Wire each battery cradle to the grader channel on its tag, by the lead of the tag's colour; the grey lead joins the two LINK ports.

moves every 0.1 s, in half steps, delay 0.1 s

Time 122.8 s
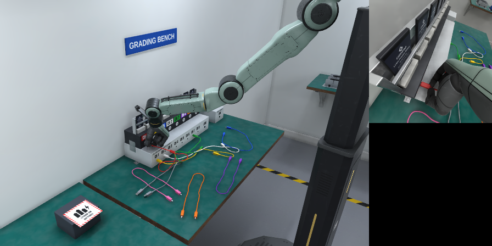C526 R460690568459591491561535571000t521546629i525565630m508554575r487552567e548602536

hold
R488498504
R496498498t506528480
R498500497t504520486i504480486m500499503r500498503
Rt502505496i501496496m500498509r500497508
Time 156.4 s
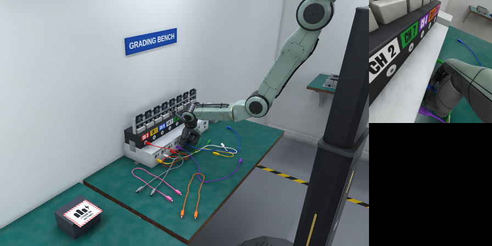C526 R503709604463593495560528575000t522542628i524567631m508554576r487551567e581621544

Rt501508496i502491496
R498500497t500499500i500499500
Ri500501500
Rt500498500
Ri500500499
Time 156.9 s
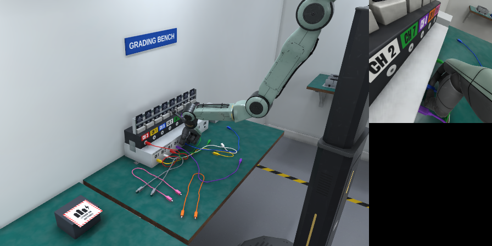C526 R503708604463593495560528575002t522541628i524569632m508554576r487551567e582621543

Rt500497500i500502499
Rt500494500i499508499m500499504r500499504
Rt500496500i499508499m500499507r500499506
Rt500499501i499504500m500500507r500499506
R503500500m500500507r500499506
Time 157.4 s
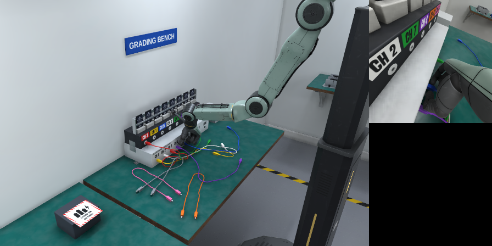C526 R503709604463593495560528575010t522536628i523577630m508553581r487550572e581621543

R511500494500502500500i500498500m500500506r500499506
R519502488500504500500m500499505r500499505
R519502486i500499500m500500502
R514500489500502500500t500501499i500498500m500500502
R508502494t501504499i501495500
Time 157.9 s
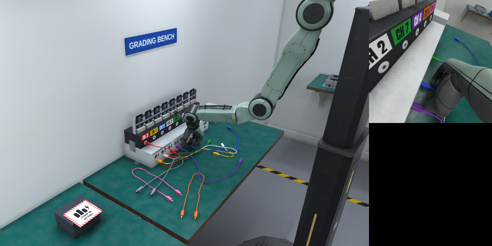C526 R507709601463593496561528574009t522536629i523576631m508552588r487549579e585622541

hold
Rt500503500i500495500
R501500502i500495500
Rt500502500i501495500
Rt500503500i501495500
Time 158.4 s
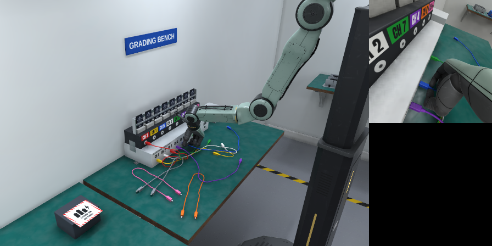C526 R507709601463593496561528574001t522541629i524568631m508553590r487549579e586623541

Rt500504500i500495500
Rt500504500i500496500
Rt501505498i501495497m500500499
Rt503517491i504484489m500500497r500500497
Rt504526483i506475481m500499496
